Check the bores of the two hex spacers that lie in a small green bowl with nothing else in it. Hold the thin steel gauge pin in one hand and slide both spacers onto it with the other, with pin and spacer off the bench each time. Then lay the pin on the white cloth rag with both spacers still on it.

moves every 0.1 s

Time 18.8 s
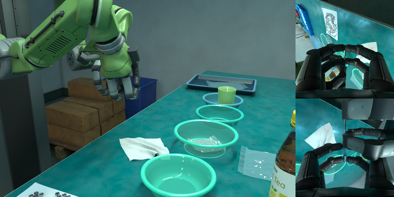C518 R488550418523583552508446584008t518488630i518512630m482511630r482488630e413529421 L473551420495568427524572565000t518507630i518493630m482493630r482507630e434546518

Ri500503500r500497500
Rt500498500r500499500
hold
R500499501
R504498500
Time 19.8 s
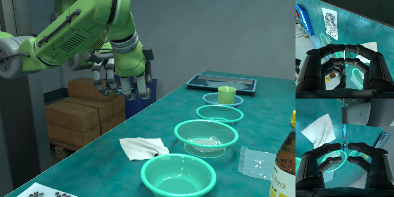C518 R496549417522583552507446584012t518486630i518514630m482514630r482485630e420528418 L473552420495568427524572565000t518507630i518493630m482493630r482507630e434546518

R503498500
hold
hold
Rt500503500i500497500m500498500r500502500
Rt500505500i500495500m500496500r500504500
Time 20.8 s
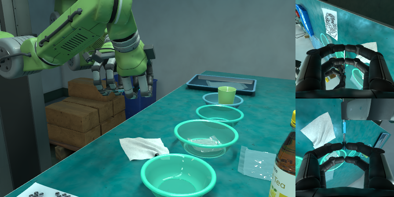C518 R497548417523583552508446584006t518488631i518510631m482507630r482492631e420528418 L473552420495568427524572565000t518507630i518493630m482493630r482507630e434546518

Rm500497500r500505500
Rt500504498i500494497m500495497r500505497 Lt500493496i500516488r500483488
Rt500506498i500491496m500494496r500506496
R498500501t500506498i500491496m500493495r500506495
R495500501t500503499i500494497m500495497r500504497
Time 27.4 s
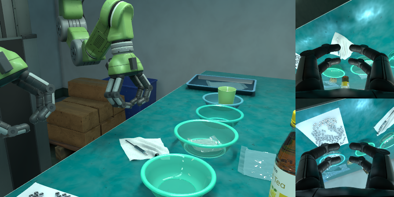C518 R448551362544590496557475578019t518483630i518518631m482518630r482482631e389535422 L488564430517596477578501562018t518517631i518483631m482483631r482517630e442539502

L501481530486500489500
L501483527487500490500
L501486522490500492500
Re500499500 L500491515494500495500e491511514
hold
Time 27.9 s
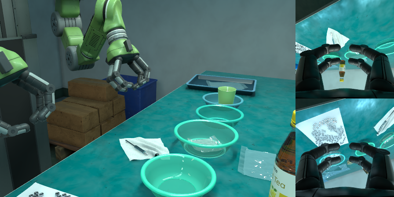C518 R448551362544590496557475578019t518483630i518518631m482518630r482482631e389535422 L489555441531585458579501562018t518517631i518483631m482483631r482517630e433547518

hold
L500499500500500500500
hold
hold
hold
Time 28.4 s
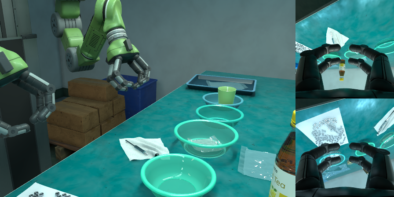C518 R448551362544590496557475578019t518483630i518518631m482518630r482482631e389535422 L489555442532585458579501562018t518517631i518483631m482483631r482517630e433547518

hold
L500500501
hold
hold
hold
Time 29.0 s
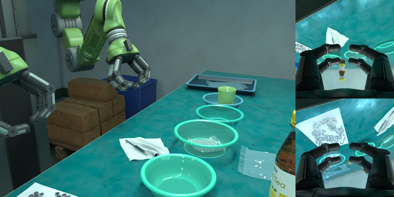C518 R448551362544590496557475578019t518483630i518518631m482518630r482482631e389535422 L490555442532585458579501562018t518517631i518483631m482483631r482517630e433547518

done
